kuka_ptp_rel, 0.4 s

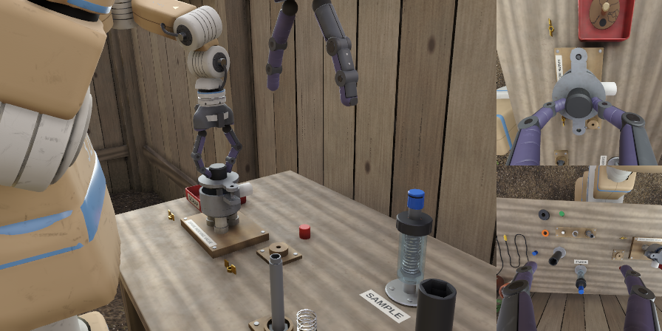R joints 154 14 -123 98 -69 58 77, 344 -177 1216, 0 0 -100, 0 100 0, 126, tips 0 -74 146, 0 74 147. L joints 114 28 -119 101 -68 17 -17, 404 240 979, 0 -1 -100, 100 4 0, 33, tips 0 24 145, 0 -25 146. Torso joints 538. Base. Camera 37 -594 1296, 44 83 -33, 87 -49 -6

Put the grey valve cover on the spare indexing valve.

L: PTP_REL {A1 -2.20, A2 -0.16, A3 -0.60, A4 -0.71, A5 1.19, A6 -1.90, A7 -0.38}
L: GRIP(18.2)
